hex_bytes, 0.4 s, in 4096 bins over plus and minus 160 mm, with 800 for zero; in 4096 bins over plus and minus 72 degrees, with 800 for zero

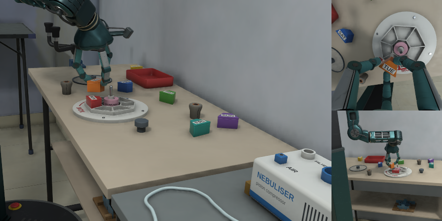R -169 253 1033, 9 97 22, -41 24 -88, 35, tips 0 -24 153, 23 13 153, -23 13 153. Base. Camera 338, 2 31 95, 100 -5 0

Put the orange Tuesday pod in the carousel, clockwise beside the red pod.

80080C82780D7F1805DD38008008007EE7F07F18177F17F1800800800
